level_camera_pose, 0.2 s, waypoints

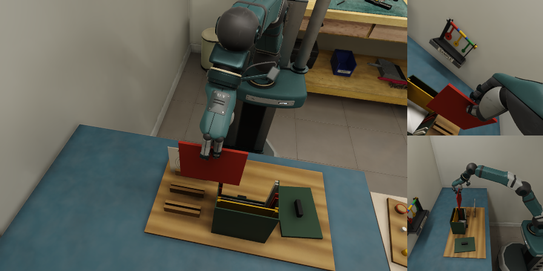R 33 427 325, -7 100 0, -31 -2 -95, 2, tips 15 38 124, 24 53 126, 6 56 125. Base. Camera 757, 2 76 65, 100 -3 0
R508607331493600500469498405002t500500500i500500500m500500500 B500500500

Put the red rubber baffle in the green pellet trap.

R520608330494600499474498404000t502512496i498492497m500495498
